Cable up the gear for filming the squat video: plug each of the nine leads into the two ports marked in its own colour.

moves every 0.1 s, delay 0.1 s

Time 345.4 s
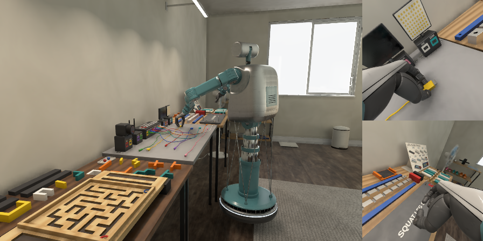C510 R590564850458591503508500600009t518530606i518564608m506543574e670558811 L501607771506599513596498471010t515467624i521439625m504445624e524532689

Lt502478492
hold
L502502499m500507498
L501500499
L501497499
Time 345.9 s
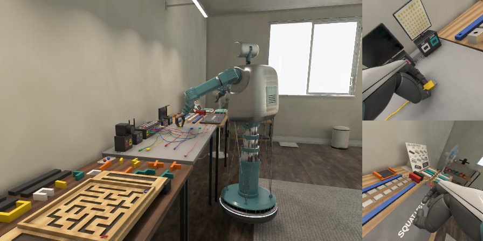C510 R590564850458591503508500600009t518530606i518564608m506543574e670558811 L501607771506599513596498472010t515467624i521439625m505445625e524532689

L501492499
L500485500t501483495i499512496m500505498
L499483500i499511496
L499485500
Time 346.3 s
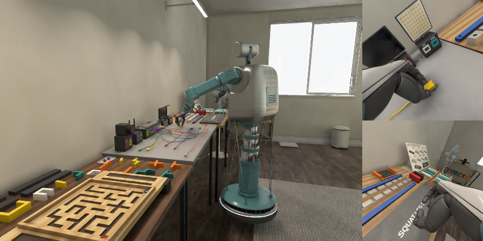C510 R590564850458591503508500600009t518530606i518564608m506543574e670558811 L502603771506599513596497471010t515468624i521439625m504445625e523530687

L500490500i500512496
L500495500e498494500
L500498500
hold
